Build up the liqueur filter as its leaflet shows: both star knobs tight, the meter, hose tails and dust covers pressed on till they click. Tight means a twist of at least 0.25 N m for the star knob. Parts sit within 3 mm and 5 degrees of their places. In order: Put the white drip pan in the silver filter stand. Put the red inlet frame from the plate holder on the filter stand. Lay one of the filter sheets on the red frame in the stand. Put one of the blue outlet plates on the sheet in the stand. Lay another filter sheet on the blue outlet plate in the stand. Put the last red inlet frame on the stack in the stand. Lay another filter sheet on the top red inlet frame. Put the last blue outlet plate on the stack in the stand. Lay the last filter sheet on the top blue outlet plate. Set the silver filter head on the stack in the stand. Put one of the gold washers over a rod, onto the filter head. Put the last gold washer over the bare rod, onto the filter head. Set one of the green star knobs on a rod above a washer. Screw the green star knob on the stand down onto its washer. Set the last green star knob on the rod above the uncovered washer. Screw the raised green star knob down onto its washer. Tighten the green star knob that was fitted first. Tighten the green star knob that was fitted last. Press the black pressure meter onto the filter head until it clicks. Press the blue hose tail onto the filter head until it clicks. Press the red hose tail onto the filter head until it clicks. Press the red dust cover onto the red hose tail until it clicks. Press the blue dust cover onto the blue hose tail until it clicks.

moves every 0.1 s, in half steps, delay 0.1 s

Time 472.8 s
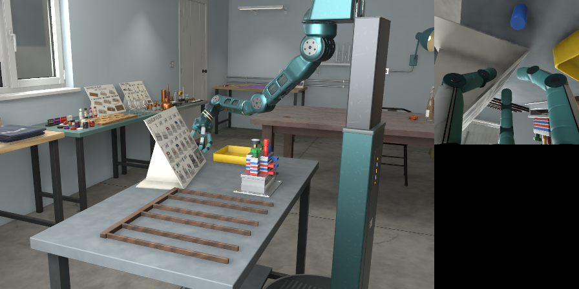C512 R483603722490585448594490467036t500474652i523513652m478513653e553546700

R526496497
R528498497
R527500499
R526500497t500501500
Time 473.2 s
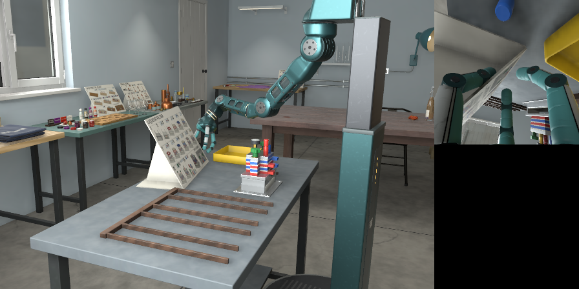C512 R488602721490585448594490467036t500473653i523513653m478513653e556550699

R528500497
R528500497
R528500495
R526500495
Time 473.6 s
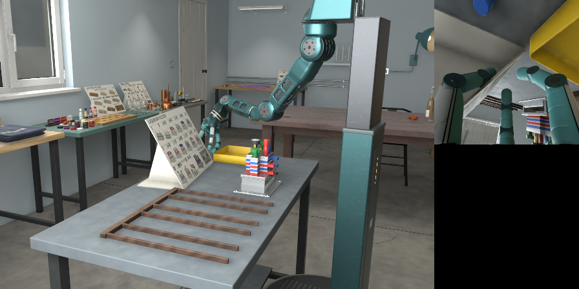C512 R493602721490585448594490467036t500473653i523513653m478513653e560554697

R526500495
R526500495
R528500495t500501499
R528500495
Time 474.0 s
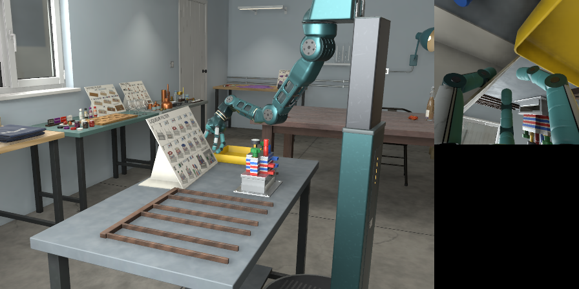C512 R499602719490585448594490467036t500473653i523513653m478513653e565558694

R525500493
R523498494
R515500496t500502500
hold
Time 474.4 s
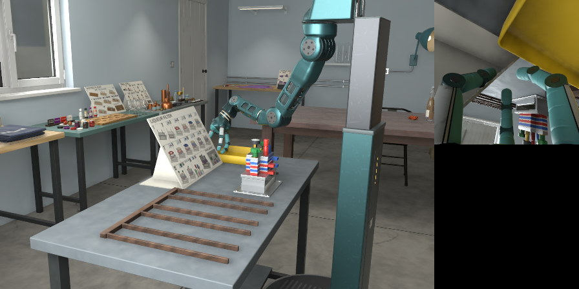C512 R504602718490585448594491467036t500474652i523513653m478513653e569560692

hold
hold
R499496519t500498500i502501500m498501500
R500492537t500491500i507504500m493504500
R504488553t500490500i508504500m492505500
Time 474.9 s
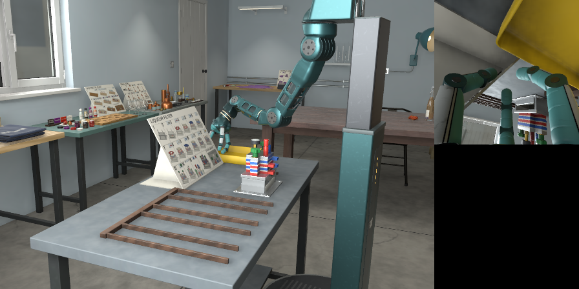C512 R504602721490585448594490467037t500474652i523514653m477513653e567558695

R505488559504500499500
R489490567514502498500
R467498569524502498500
R450504567530502496500
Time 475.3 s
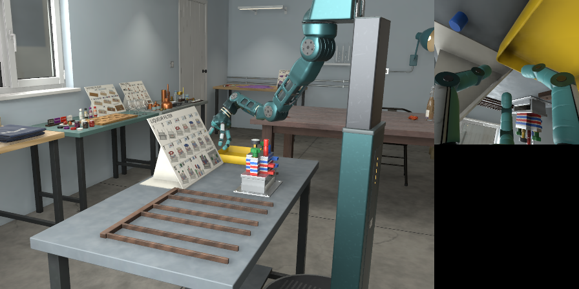C512 R503600734490588453593492465054t500465652i530517653m470518653e563551703

R443508559534502495500
R437512535532502498500
R436518507531502498500
R444520490526502497500
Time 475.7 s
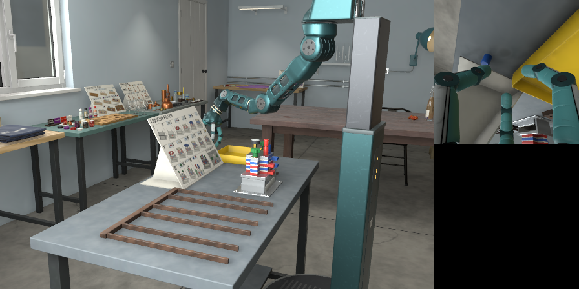C512 R491603745493596473593497463054t500465652i531518653m469518653e555546704

R457516485518502499500
R475508490510502499500
hold
hold
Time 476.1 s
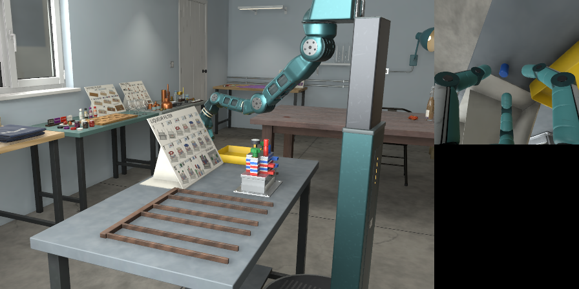C512 R483605743494599484592499462054t500465652i531518653m469518653e551545700

hold
R497520490t500503500i497498500m503498500
R493538481t500505500i495497500m505497500
R493546481
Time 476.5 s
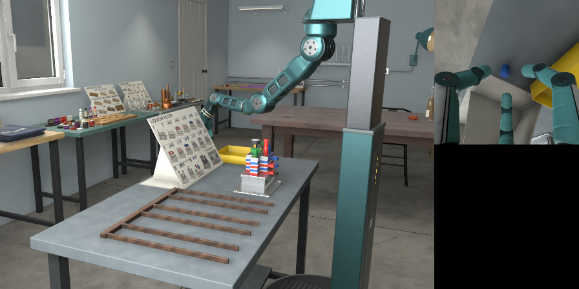C512 R483607742494599484592500462054t500465652i530517653m470517653e551546700

R495540491t500505500i495497500m505497500
R499526498t500505500i495497500m505497500
Rt500505500i495497500m505497500
Rt500505500i495497500m505497500
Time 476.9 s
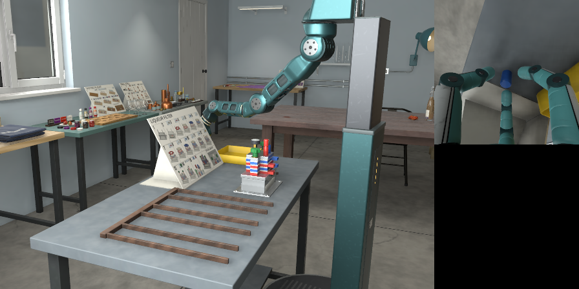C512 R482615740494599484592500462038t500472652i523513653m476514653e551546699

Rt500505500i495497500m505497500
Rt500505500i495497500m505497500
Rt500505500i495497500m505497500
Rt500505500i495497500m505497500
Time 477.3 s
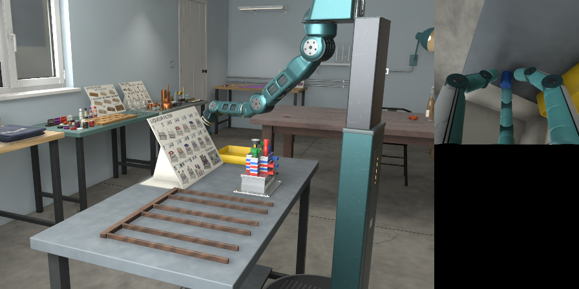C512 R482615740494599484592500462025t500478652i518510653m482510653e551546699

Rt500505500i495497499m505497499
Rt500505500i495497499m506497499
Rt500505500i495497500m505497500
Rt500504498i494497497m506496497
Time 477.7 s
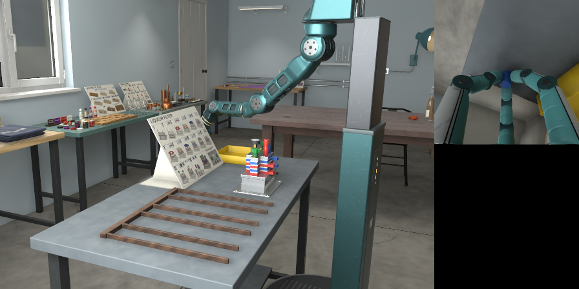C512 R482615740494599484592500462015t500483653i513508653m487508653e551546699

Rt500513492i483490488m518490488
Rt500522486i473484478m528484477
Rt500524485i471483477m529483476
R500496500t500523486
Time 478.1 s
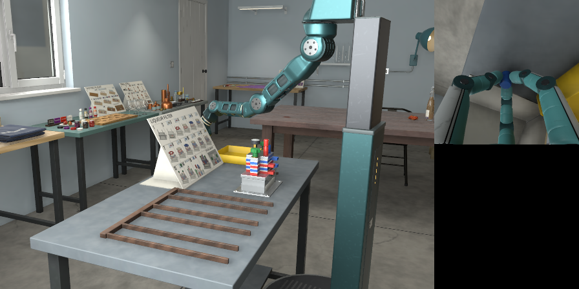C512 R482615740494599484592500462011t500485651i512507651m489507652e551546699

R503476503m528484478
R507454512
R520438530
R536430540
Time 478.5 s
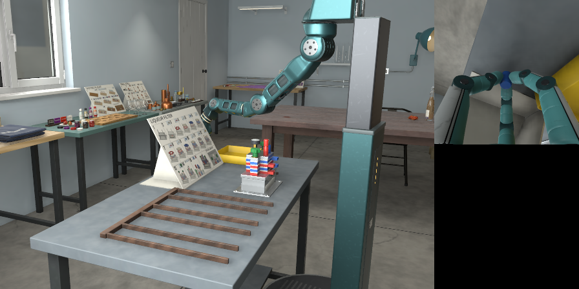C512 R483608742494599485592500462010t500485651i511507651m489506651e552546700

R553424542
R564422531
R574422507
R581422485
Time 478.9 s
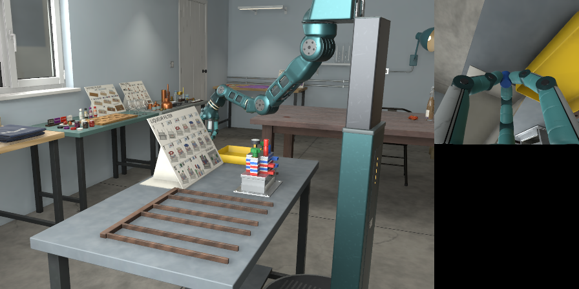C512 R495592749493599485592500462011t500485651i511507651m489506651e559549702

R587422477499502498500
R590422482
R594424496499502496500
R599428513
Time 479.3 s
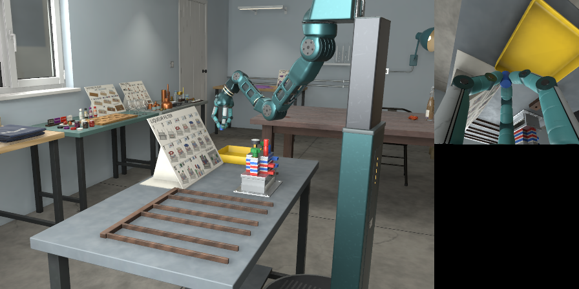C512 R513575745493599486592501460011t500485651i511507651m489506651e567554702

R598436526499502496500
R590446534
R568460530
R544472519499502498500
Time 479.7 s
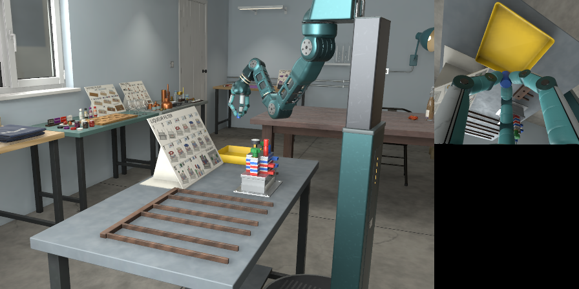C512 R533563751494599486591500459011t500485651i511507651m489506651e574551709

R521486509
hold
Ri473483478m527484479
Ri473483478
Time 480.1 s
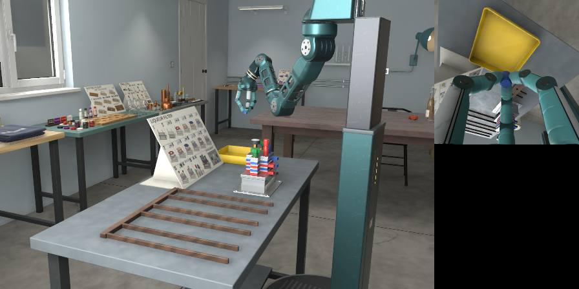C512 R537560753495599486591499458011t500485651i511507651m489506651e575550711

Ri473483478
Ri473483478 B498500505
Ri473482478 B494500513
R500498500i473482478 B490500523
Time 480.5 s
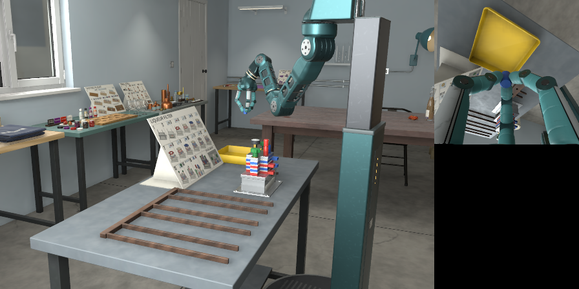C512 R536561752495599486591499459011t500485651i511507651m489506651e574550710

Ri473482478 B486500532
R501498496i473482478 B482499542
Ri473482478 B479499550
R500500498500498500500i473482478 B476499557
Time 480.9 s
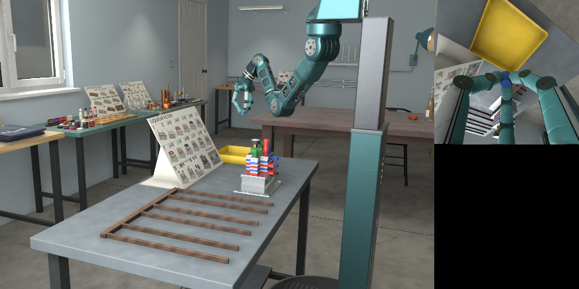C512 R532560740496599485595499469011t500485651i511507651m489506651e574550701

Ri473482478m526484479 B473498563
R500498500i473482478m526484479 B469498571
Ri473482478m526484479 B467498574
R502498498i473482478m526484479 B466498577
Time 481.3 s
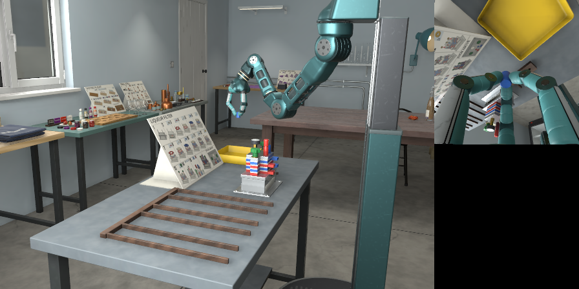C512 R526560717500599485599499488011t500485651i511507651m489506651e575550687

Ri473482478m526484480 B465497581
Ri473482478m526484480 B464497584
Ri473482478m526484480 B464497584
Ri473482478m526484480 B464497583
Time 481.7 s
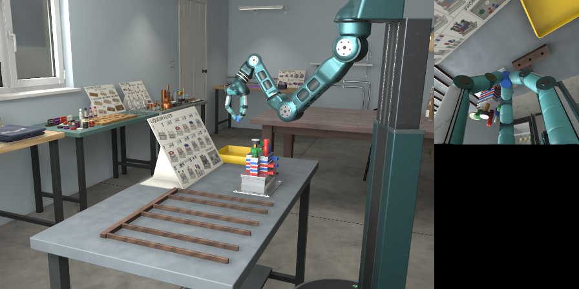C512 R525560691503599485600499510011t500485651i511507651m489506651e579550674

Ri473482478m526484480 B464497581
Ri473482478m526484480 B466497578
Ri473481478m526484480 B468497574
Ri473481478m526484480 B470498569
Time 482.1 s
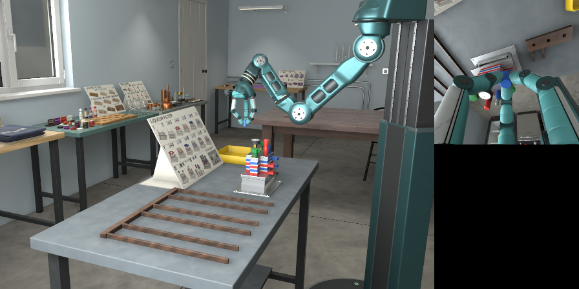C512 R533560659506599487593499536011t500485651i511507651m489506651e589550655

Ri473481478m526484480 B472498562
Ri473481478m526484480 B475498557
Ri473481478m526484480 B478498551
R499500502i473481478m526484480 B482499541
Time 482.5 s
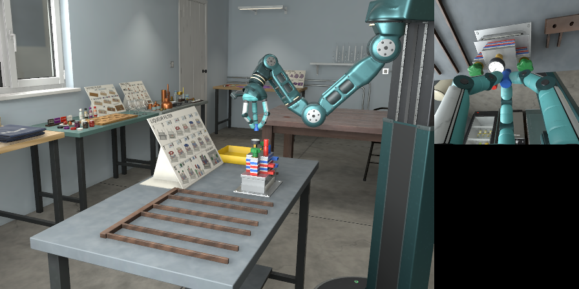C512 R541560641508599488586499551011t500485651i511507651m489506651e596550648

Ri473481478m526484480 B485499532
Ri474481478m526484480 B489499524
R499500501i474481478m526483480 B494499516
R500500503i474481478m526483480
